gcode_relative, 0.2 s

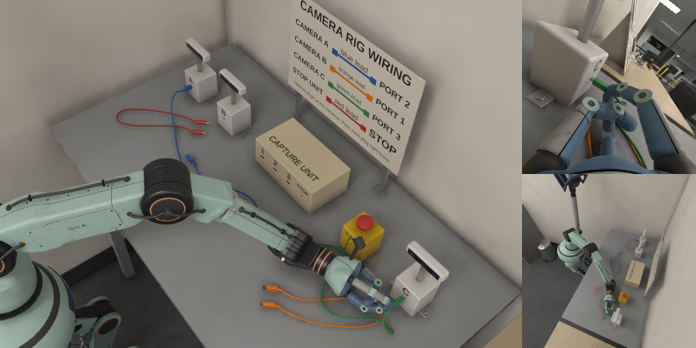R 602 -529 897, 32 -95 -5, -95 -32 2, 12, tips 0 28 101, 6 3 144, -6 3 144. Base. Camera 54 -809 2010, 37 51 -77, 81 -59 0

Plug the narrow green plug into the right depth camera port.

G91 G1 X3.6 Y0.4 Z-0.8 A-0.8 B5.0 C0.3 S7.3
M100 (index) 11.4 -1.1 6.7
M100 (middle) -10.1 -0.2 6.6
